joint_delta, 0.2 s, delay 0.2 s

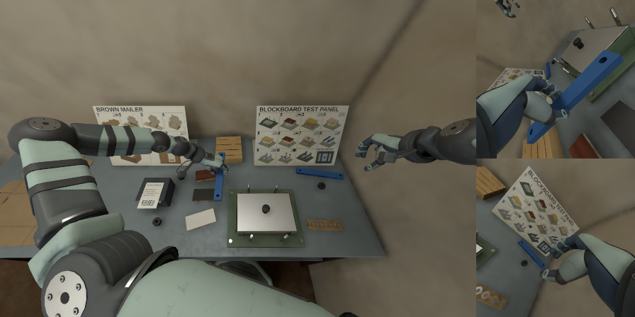R joints 157 50 44 120 56 -9 -33, 475 -235 345, -1 0 -100, 98 18 -1, 33, tips 13 16 105, 20 62 105, 5 62 106, -8 34 55. L joints 120 59 30 111 9 -22 -108, 444 200 127, 6 -18 -98, -29 94 -18, 25, tips 11 -20 104, 19 -58 105, 6 -58 105, -8 -37 46. Torso joints 821. Base. Head 17 53. Camera 126 22 696, 58 18 -80, 29 -96 0

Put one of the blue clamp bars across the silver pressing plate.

R501501500501500500500501t500499500i500500500m500500500r500500500 L527503501525515510515485t502479493i500509498m500509497r500500500 B500500500
